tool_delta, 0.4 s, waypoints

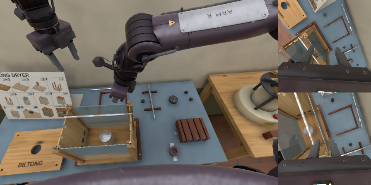R -89 409 276, -34 94 6, 18 0 98, 26. L -252 299 350, 0 100 0, 51 0 86, 59. Base. Head -4 54. Camera 743, 0 81 58, 100 0 0

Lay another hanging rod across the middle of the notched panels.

R439579494485500541500 L500500500 B500500500
